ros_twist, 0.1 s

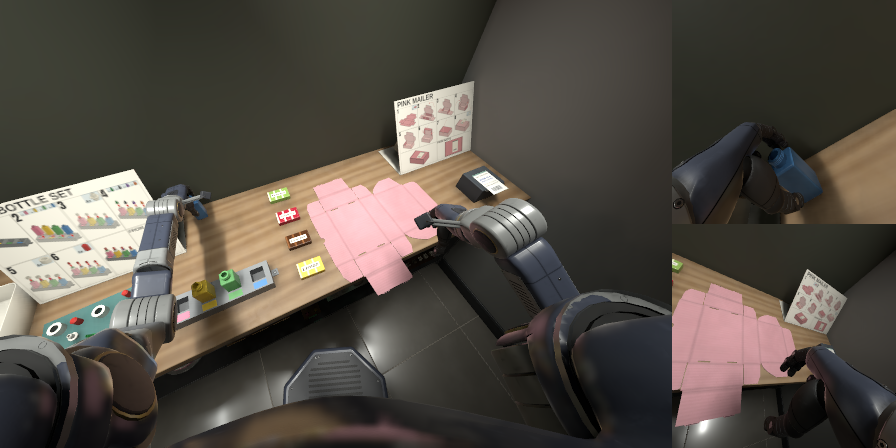R 379 -270 236, -1 0 -100, 98 -21 -1, 68, tips 15 5 125, 24 88 125, 6 89 125, -10 41 66, -21 39 60. L 679 483 75, 30 12 -95, -86 -40 -32, 68, tips 15 -5 125, 24 -88 126, 7 -88 126, -10 -40 66, -22 -39 59. Base. Camera 105 -5 711, 57 -4 -82, -7 -100 0

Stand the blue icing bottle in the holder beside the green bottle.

right_twist: {linear: {x: 0.000, y: 0.000, z: 0.000}, angular: {x: 0.00, y: 0.00, z: 0.00}}
right_gripper: {position: 0.068}
right_thumb: {thumb_x: 0.000, thumb_y: 0.000, thumb_z: 0.000}
right_index: {index_x: 0.000, index_y: 0.000, index_z: 0.000}
right_middle: {middle_x: 0.000, middle_y: 0.000, middle_z: 0.000}
right_ring: {ring_x: 0.000, ring_y: 0.000, ring_z: 0.000}
right_little: {little_x: 0.000, little_y: 0.000, little_z: 0.000}
left_twist: {linear: {x: 0.000, y: 0.000, z: 0.000}, angular: {x: 0.00, y: 0.00, z: 0.00}}
left_gripper: {position: 0.064}
left_thumb: {thumb_x: 0.000, thumb_y: -0.029, thumb_z: 0.000}
left_index: {index_x: 0.001, index_y: 0.024, index_z: 0.000}
left_middle: {middle_x: 0.000, middle_y: 0.041, middle_z: 0.000}
left_ring: {ring_x: 0.000, ring_y: 0.000, ring_z: 0.000}
left_little: {little_x: 0.000, little_y: 0.000, little_z: 0.000}
cmd_vel: {linear: {x: 0.000, y: 0.000}, angular: {z: 0.00}}
